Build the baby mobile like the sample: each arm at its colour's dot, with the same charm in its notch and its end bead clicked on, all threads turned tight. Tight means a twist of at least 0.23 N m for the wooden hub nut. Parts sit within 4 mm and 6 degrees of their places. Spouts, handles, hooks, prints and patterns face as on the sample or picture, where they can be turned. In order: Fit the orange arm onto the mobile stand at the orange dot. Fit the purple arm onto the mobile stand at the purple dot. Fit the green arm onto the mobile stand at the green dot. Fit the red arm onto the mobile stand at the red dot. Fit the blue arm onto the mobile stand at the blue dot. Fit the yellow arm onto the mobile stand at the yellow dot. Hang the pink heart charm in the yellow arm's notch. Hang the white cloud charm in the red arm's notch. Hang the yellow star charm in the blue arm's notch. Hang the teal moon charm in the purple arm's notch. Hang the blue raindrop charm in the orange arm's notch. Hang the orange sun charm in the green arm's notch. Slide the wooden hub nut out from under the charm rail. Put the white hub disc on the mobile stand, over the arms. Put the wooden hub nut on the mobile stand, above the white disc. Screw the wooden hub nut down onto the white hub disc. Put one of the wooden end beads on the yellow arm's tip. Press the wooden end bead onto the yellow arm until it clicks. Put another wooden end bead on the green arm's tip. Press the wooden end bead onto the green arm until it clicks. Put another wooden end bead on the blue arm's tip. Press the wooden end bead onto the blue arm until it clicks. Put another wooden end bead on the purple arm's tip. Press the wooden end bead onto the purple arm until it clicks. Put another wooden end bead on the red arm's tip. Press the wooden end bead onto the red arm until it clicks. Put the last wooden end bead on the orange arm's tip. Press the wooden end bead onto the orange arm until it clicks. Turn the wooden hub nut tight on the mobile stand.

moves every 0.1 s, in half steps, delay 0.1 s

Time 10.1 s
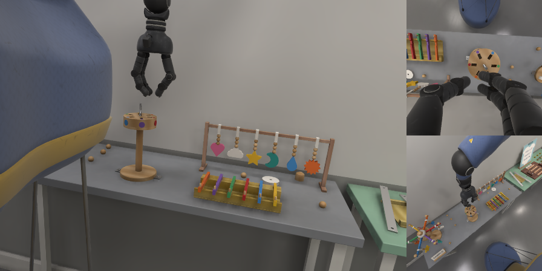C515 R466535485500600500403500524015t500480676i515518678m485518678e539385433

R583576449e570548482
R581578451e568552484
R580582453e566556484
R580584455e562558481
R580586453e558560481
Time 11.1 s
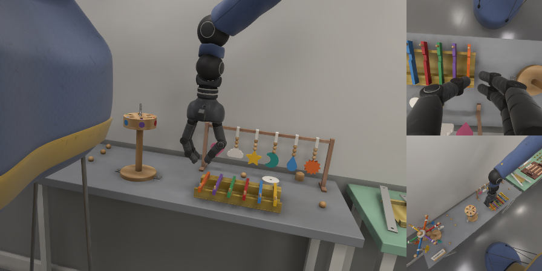C515 R504576463500600500403500524015t500480676i515518678m485518678e573417421

R511526491e530558482
R498516496e519544490
R496506500e513532493
R498506498e511530491
Re509516493
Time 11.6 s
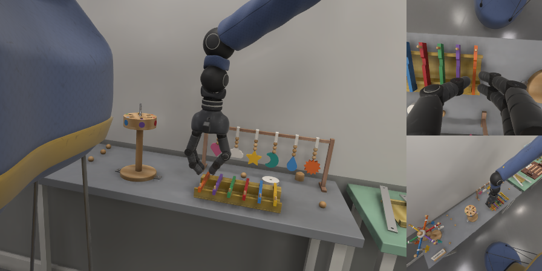C515 R507582462500600500403500524015t500480676i515518678m485518678e581432416

hold
hold
R496498500
hold
hold
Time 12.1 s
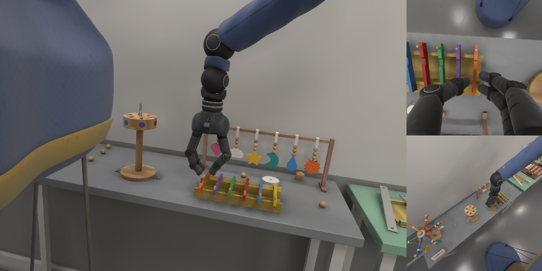C515 R507583462500600500403500524015t500480676i515518678m485518678e582433416

hold
R498500498e506518495
R496504500e509528493
R494510499e511534493
R494516499500498500500e508540495
R496522500e511544493
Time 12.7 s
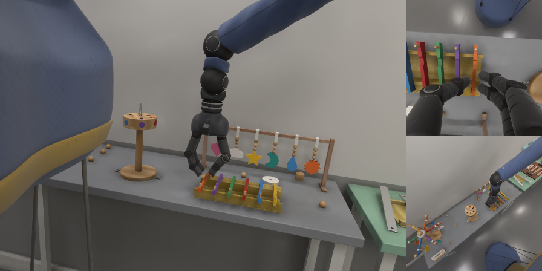C515 R507584462500600500403500524015t500480676i515518678m485518678e583438415

R496526498500500502500t500503500i500496500m500496500e511544491
R500518498502500504500t500504500m500495500e515528483
R500514498501500506500i500495500e516522481
R502508498503500508500t500504500i500495500m500495500
R500502498503500508500t500504500i500495500m500495500
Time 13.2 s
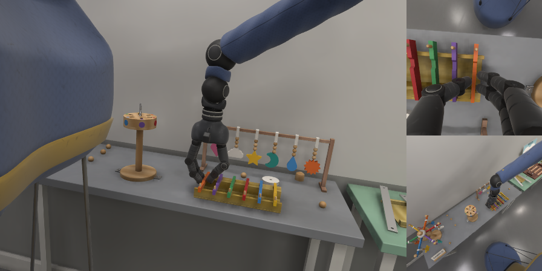C515 R507590462497600500403497523007t500484676i515514678m485514678e587446411

R500498496501500506500t500499500i500499500m500499500
R498498498502500504500t500509496i500492497m500492497
Rt500521489i500484492m500484492
Rt500529483i500477488m500478488
Rt500528485i500478489m500478489
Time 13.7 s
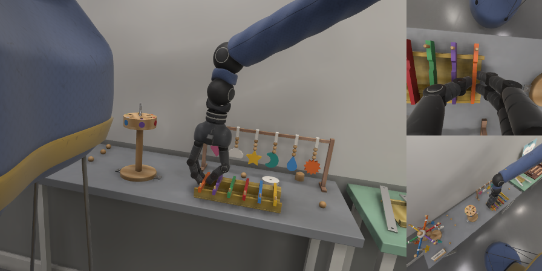C515 R507591462493600502403492523002t500486676i515511678m485511678e589447408

hold
Ri500478489
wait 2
R498490500
R498482500
R496468500500494500500
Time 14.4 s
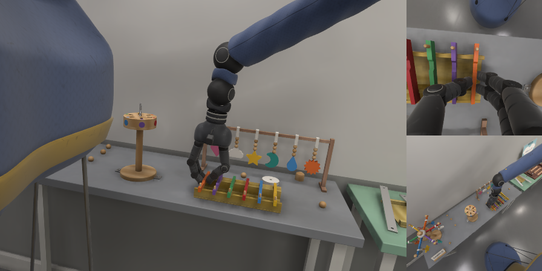C515 R507590462493600502403492523001t500487675i515511677m485511677e589447408

R492456501500486500500
R485438511500470500500e491456507
R476426518500452500500
R468418525498432498500
R461414529498418498500
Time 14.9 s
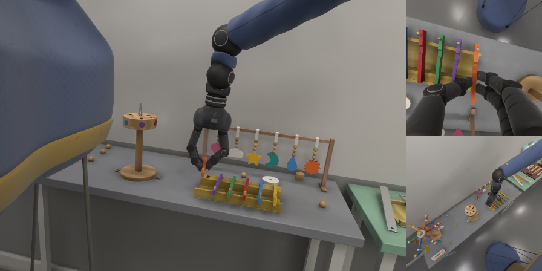C515 R505577464492600501400492502001t500487675i515511677m485511677e588438409

R459410533500410500500e457428536
R459412531500408500500e453424536
R459412531500408498500e449426536
R457412532498408498500e447428536
R457420534498408500500e441432535
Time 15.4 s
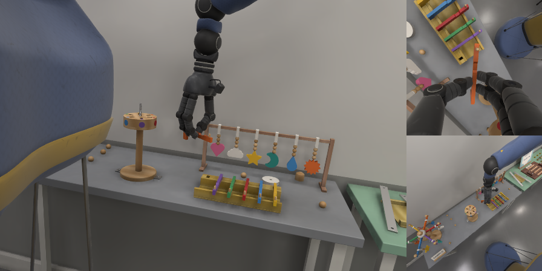C515 R495555472495600495429493430001t500487675i515511677m485511677e576419418

R453430538500408500500e437436537
R448448542500410500500e428448544
R440460549500410498500e419456551
R431476554500408498500e409466558
R427486558500410500500e407472556
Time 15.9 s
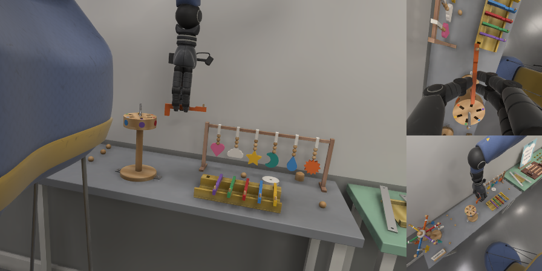C515 R481538485501600492513492401001t500487675i515511677m485511677e552400432

R431492554500418500500e413478549
R442496545502428500500e422484539
R457500532502448500500
R472504520502468500500
R487508511502484500500
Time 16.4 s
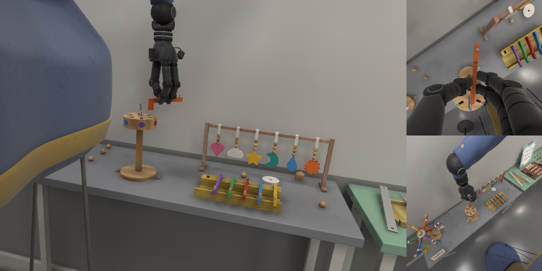C515 R467538497505600494567492426001t500487675i515511677m485511677e536396441

R494508501
R498506498
R498504498
hold
hold
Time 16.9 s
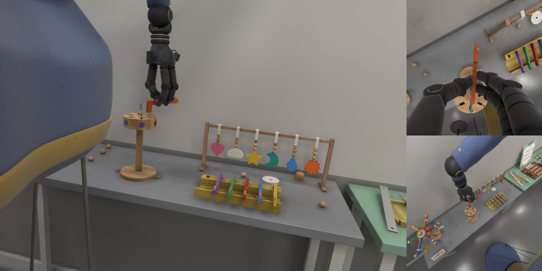C515 R466540498506600495572492431001t500487675i515511677m485511677e533397443

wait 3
R496500498
R496502498498498498500
R496504498
R496508498498498498500
R496514498498500498500
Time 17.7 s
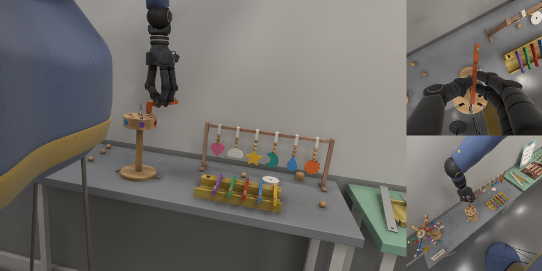C515 R465541498506600494572491431001t500487675i515511677m485511677e532397443

R496520498
R496522500
R498520500
R498514498
R496508498
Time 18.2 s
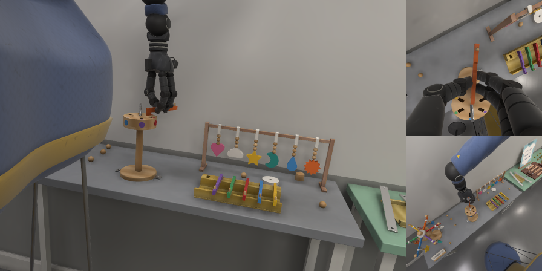C515 R465547498507599493572490432001t500487675i515511677m485511677e531402446

R496504498
hold
hold
hold
Rt500514494i500488495m500488495
Rt500501500i500499500m500499500
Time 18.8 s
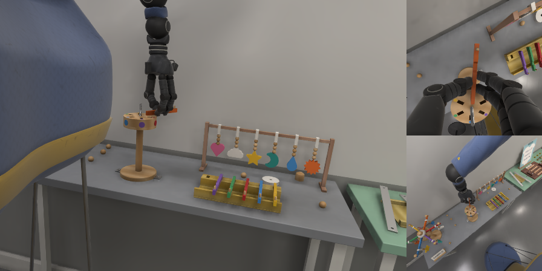C515 R465548498507600493572490432002t500487675i515511677m485511677e531402446

Rt500499500i500501500m500501500
Rt500498500i500503500m500503500
Rt500497499i500503499m500503499
hold
Ri500502500m500502500
Rt500499501i500503501m500503501
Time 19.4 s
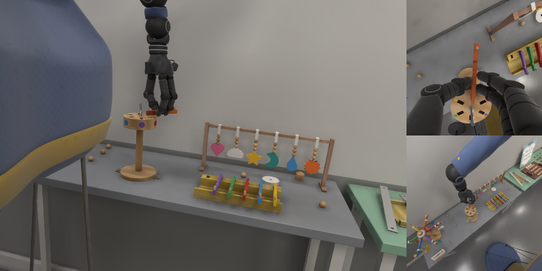C515 R465548498507600493572490432009t500483675i515515677m485515677e531402446

Rt500499502i500503501m500503501
R498496498t500498501
R498492498m500502500
R498482498t500499500i500501500
R498470498500510500500
R503456494500526500500
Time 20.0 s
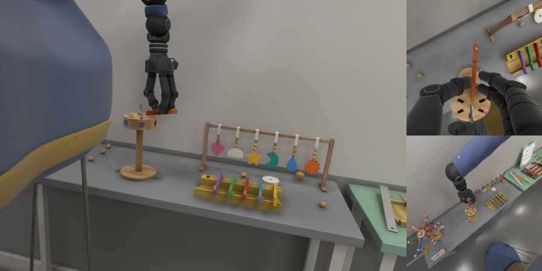C515 R465546498507600493572490431015t500480676i515518678m485518678e531401446

R513458487502546500500e532490479
R528470478502566500500
R543496466502580502500
R558526455502590502500
R567548450504594500500e598560458
